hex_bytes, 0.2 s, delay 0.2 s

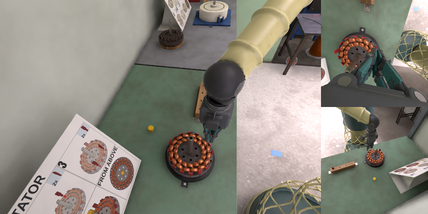R 118 506 299, 1 100 1, 92 0 -39, 2. Camera 640, -7 76 64, 100 9 0

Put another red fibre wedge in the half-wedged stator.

70186180E80A7F283EFFF
